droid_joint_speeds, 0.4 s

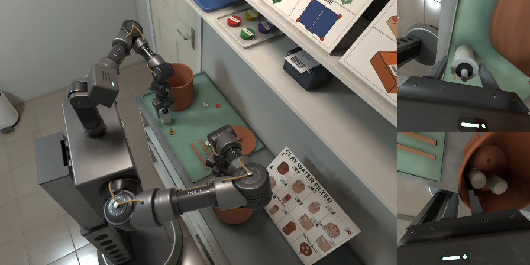R joints 107 20 -110 119 -70 7 -30, 445 -136 213, 0 1 -100, 60 -80 -1, 25. L joints 96 59 -124 128 -64 -16 77, 361 375 91, 0 0 -100, 98 20 0, 72. Torso joints 851. Base. Camera 145 -629 1317, 22 54 -81, 93 -37 1

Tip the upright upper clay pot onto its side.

[0.15, 0.06, -0.09, -0.36, 0.00, 0.23, 1.05, 0.77, 0.00, 0.00, 0.00, 0.00, 0.00, 0.00, -0.01, 0.35, -0.001, 0.000, 0.000, 0.000]
